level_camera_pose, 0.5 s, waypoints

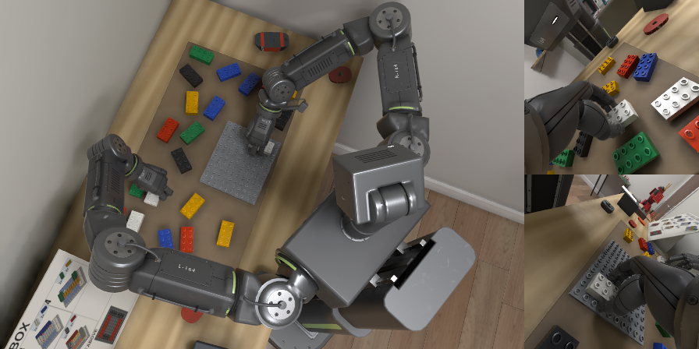R 127 1315 463, 0 100 0, -38 0 -92, 30, tips 12 17 104, 19 60 105, 3 60 104, -8 36 47, -19 35 43. L -148 1293 317, 0 100 0, -94 0 33, 27, tips 12 -19 105, 20 -59 106, 5 -59 105, -9 -36 47, -18 -35 42. Base. Camera 1346, 9 96 27, 100 -10 0
R532829366500600500462500408030t500500500i500500500m500500500r500500500l500500500 L463823329500600500406500533027t500500500i500500500m500500500r500500500l500500500 B500500500

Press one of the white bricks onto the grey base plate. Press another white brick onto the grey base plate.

R533819367500600500454500411052t500490500i500511501m501511501r500498505l501498504 L474816338500600500400500497012t501485496i499508498m500506498
